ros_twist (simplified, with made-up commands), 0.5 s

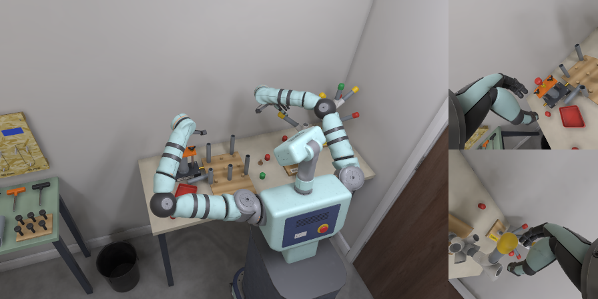R 556 -175 355, -45 -61 -65, 86 -49 -14, 46, tips 13 10 104, 20 68 105, 6 69 105. L 422 379 418, 0 0 -100, -100 0 0, 41, tips 13 -12 105, 20 -66 105, 5 -66 105. Base. Camera -575 557 1417, 65 -24 -72, -31 -95 3

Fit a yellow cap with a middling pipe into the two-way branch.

right_twist: {linear: {x: 0.006, y: 0.028, z: -0.004}, angular: {x: -0.24, y: 0.17, z: 0.19}}
right_gripper: {position: 0.046}
right_thumb: {thumb_x: 0.000, thumb_y: 0.000, thumb_z: 0.000}
right_index: {index_x: 0.000, index_y: 0.000, index_z: 0.000}
right_middle: {middle_x: 0.000, middle_y: 0.000, middle_z: 0.000}
left_twist: {linear: {x: 0.000, y: 0.000, z: 0.000}, angular: {x: 0.00, y: 0.00, z: 0.00}}
left_gripper: {position: 0.041}
left_thumb: {thumb_x: 0.000, thumb_y: 0.000, thumb_z: 0.000}
left_index: {index_x: 0.000, index_y: 0.000, index_z: 0.000}
left_middle: {middle_x: 0.000, middle_y: 0.000, middle_z: 0.000}
cmd_vel: {linear: {x: 0.000, y: 0.000}, angular: {z: 0.000}}
